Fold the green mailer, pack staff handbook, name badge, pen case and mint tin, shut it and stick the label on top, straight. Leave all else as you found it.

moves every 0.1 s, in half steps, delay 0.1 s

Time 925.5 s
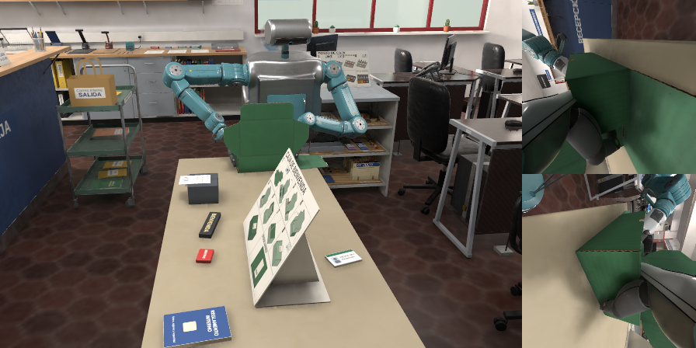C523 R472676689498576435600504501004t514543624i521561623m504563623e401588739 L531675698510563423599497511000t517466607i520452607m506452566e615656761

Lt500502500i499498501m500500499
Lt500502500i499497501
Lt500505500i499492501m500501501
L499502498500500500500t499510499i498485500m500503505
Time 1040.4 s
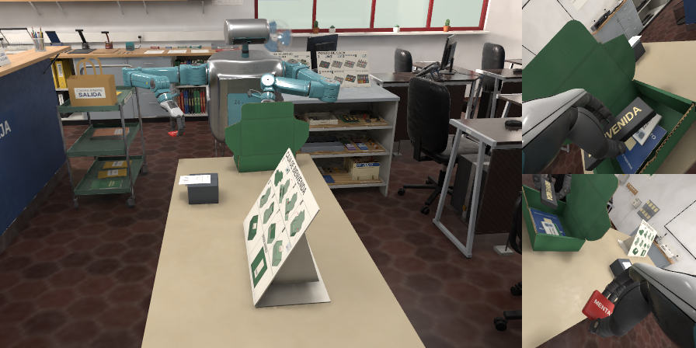C523 R410640693500600500563500423040t515508624i521563626m504563626e346594765 L501645710500600500496500600035t515484625i521435626m504434626e574605734

L474552454500484500500e462516488
L493538464501492502500
L500514485
hold
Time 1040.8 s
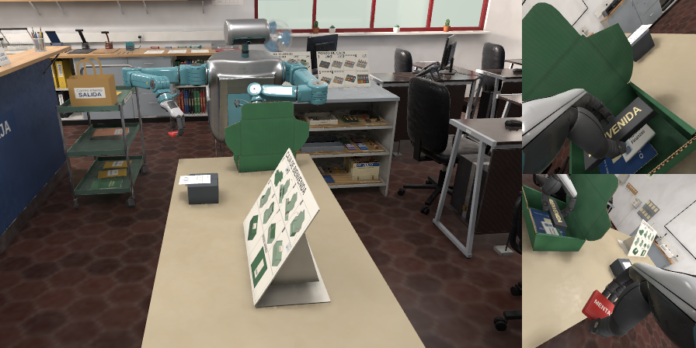C523 R410640693500600500563500423040t515508624i521563626m504563626e346594765 L494654703500600501482499598035t515484625i521435626m504434626e562606730

hold
hold
L501528493497500499500
L503556488
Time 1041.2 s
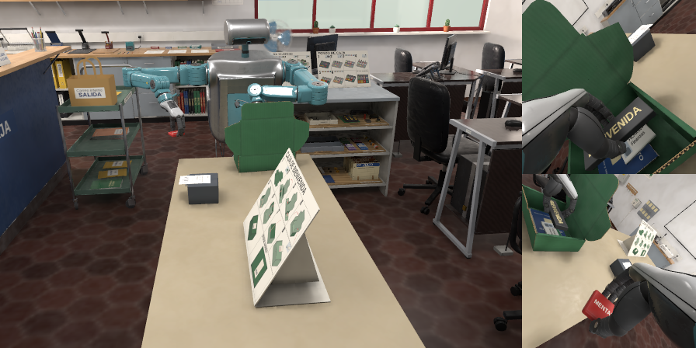C523 R410640693500600500563500423040t515508624i521563626m504563626e346594765 L494654703500600500482500598035t515484625i521435626m504434626e563606730

L504566490497498499500
L504560494
L501550497498500501500e498522505
L500540500498500501500e500514504
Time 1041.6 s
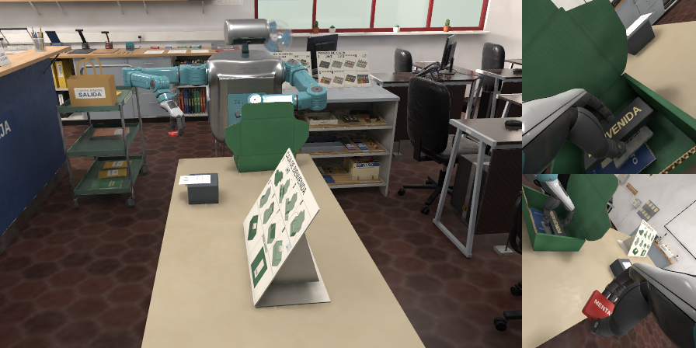C523 R410640693500600500563500423040t515508624i521563626m504563626e346594765 L494666700501600499481501598035t515484625i521435626m504434626e563613731

L500522500
hold
hold
L500500500t501490498i499506498m501504498
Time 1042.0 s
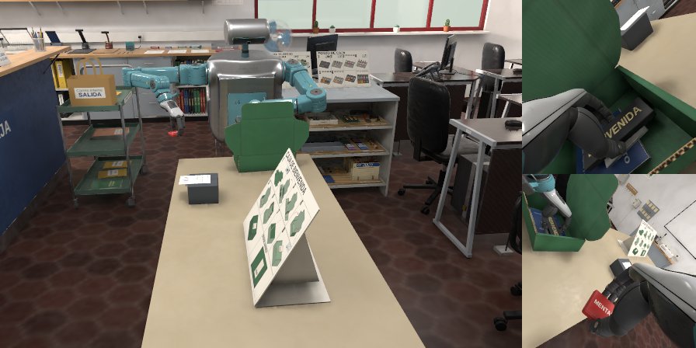C523 R410640693500600500563500423040t515508624i521563626m504563626e346593765 L494672700500600498481502598035t515485625i521435626m504434626e562615732

Lt500497500i500502500m500501500
Lt500501500i500499500m500499500
Lt500501500i500498500m500498500
Lt500501500i500498500m500498500
Lt500502500i500498500m500497500
Lt500505500i500493500m500493500
Lt500508500i500486500m500486500
Lt500511499i500482499m500483499
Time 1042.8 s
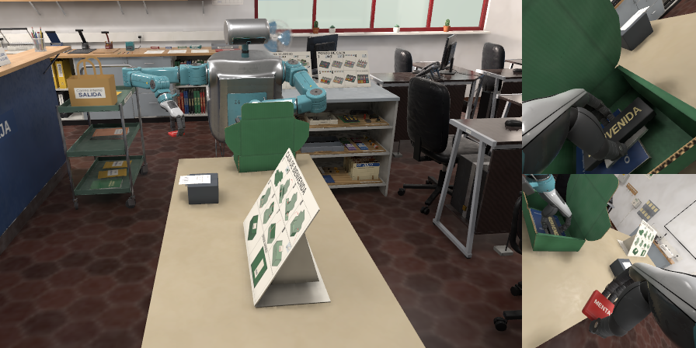C523 R410640693500600500563500423040t515508624i521563626m504563626e346593765 L494672700500600498481502598043t515488625i521430626m504430626e562615732

Lt501507499
Lt501502500
Lt500497500i500498500m500498500
L500498500
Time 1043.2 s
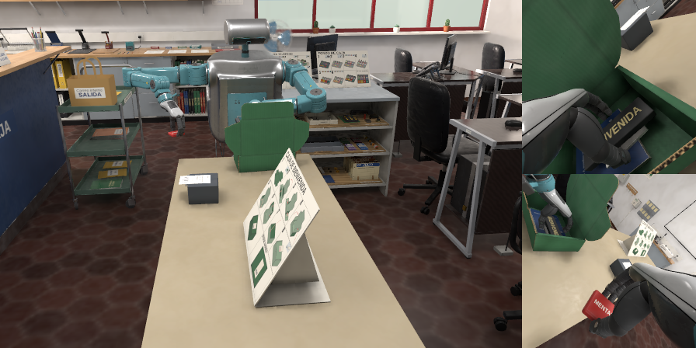C523 R410640693500600500563500423040t515508624i521563626m504563626e346593765 L494672700500600498481502598069t515497624i521413625m504413625e562615732

L500486500t500497500
L500470500
L499452503
L499440507
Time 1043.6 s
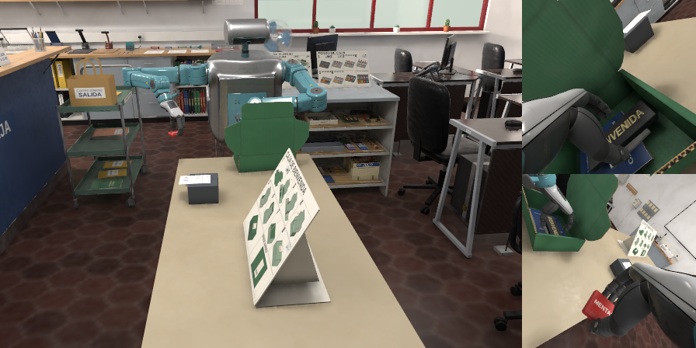C523 R410640693500600500563500423040t515508624i521563626m504563626e346593765 L494667700500600498481502598066t515494624i521412625m504413625e563614732

L498436512
L504438514500502500500e507464495
L537456517500514500500e551466513
L574474521502528499500e599472539
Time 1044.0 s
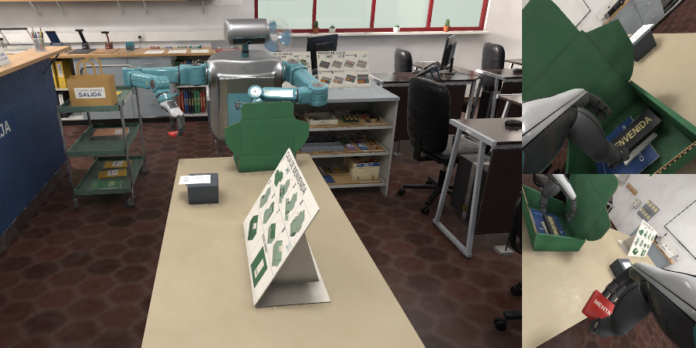C523 R410640693500600500563500423040t515508624i521563626m504563626e346593765 L495655703500600497483502599066t515494624i521412625m504413625e563608730

L595484521502536499500e622478564
L597484520502538499500e623476581
L595484521502536499500
R507500501 L596484522503536501500
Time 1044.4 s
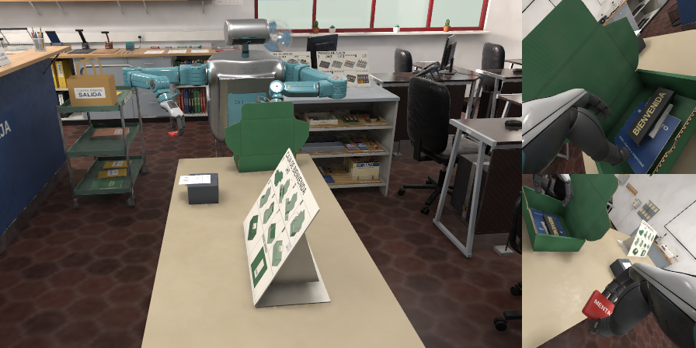C523 R410640693500600500563500423040t515508624i521563626m504563626e346594765 L514651707500600498509502600066t515494624i521412625m504413625e586602742

R545504509 L596484522503536501500
R588508517 L596484522502534499500
R611510521 L598484522502524499500
R613508522 L602484520502512499500
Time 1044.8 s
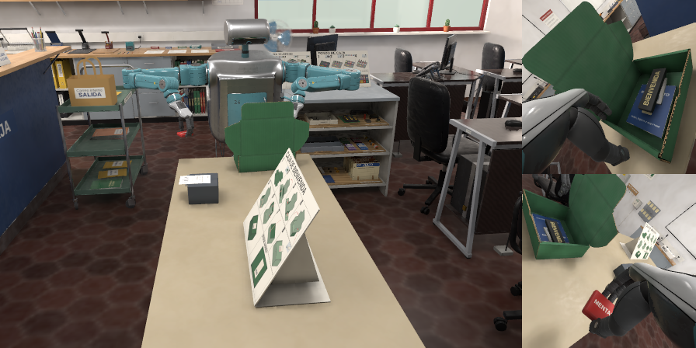C523 R422642695500600500563500423040t515508624i521563626m504563626e348594760 L534647712500600499533501594066t515494624i521412625m504413625e606598766

R611508523 L602484520
R611510521e558510400 L601484523
R613510520500506500500e571510394 L601482523
R613508522500512500500e589512393 L603482522
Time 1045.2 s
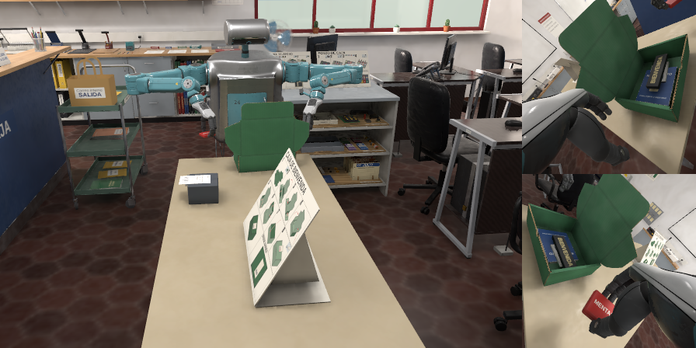C523 R445644700500600500563500422040t515508624i521563626m504563626e357597740 L556644716500600500536500593066t515494624i521412625m504413625e614595790

R611508523499522498500e611516397 L603484522
R611510523499528498500e633518403 L595486521
R611510523500530500500e646518415 L560492514
R613510522500530500500e655516430
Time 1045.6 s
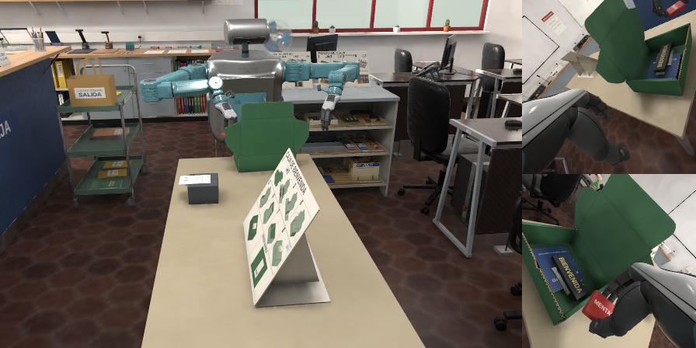C523 R469646704500600500549500413040t515508624i521563626m504563626e380600718 L576641721500600500536500593066t515494624i521412625m504413625e614594808

R613508522499530498500e659514450
R611508523499530498500e660514472 L500500500
R612506524500530500500e653502488
R613506526500528500500e649494503
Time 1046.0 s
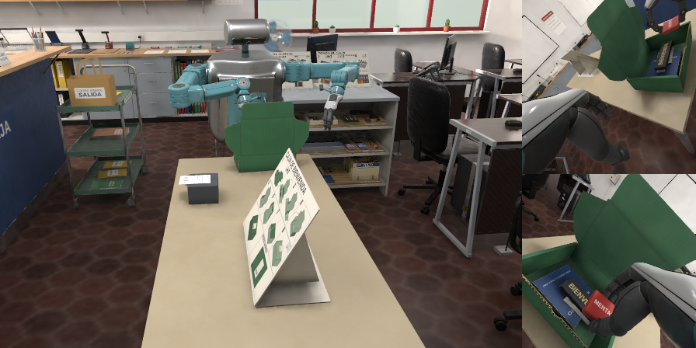C523 R492647709500600500529500404040t515508624i521563626m504563626e412603707 L577640721500600500536500593066t515494624i521412625m504413625e614594809

R612502529499518498500e634494515
R606502525e611498523
R583522491
R557544461
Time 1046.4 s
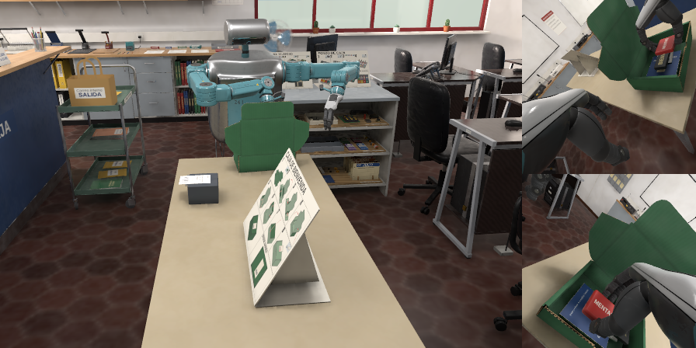C523 R515648713500600500518500402040t515508624i521563626m504563626e441602709 L577641721500600500536500593066t515494624i521412625m504413625e614594809

R528536462
R508514484
hold
R499500498
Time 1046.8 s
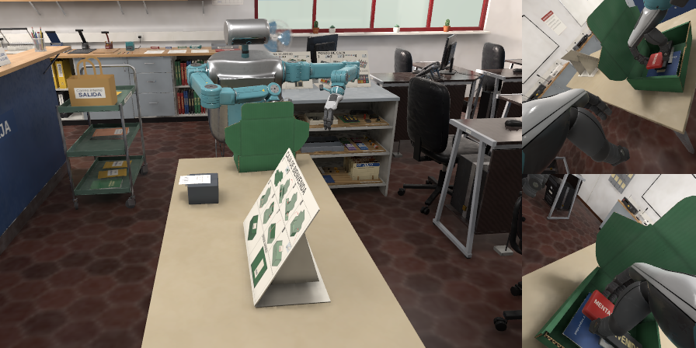C523 R520654708500600500518500402040t515508624i521563626m504563626e445605711 L577640721500600500536500593066t515494624i521412625m504413625e614594809

hold
R502518495 L500500500
R508546488498500501500
R511568485e505552513
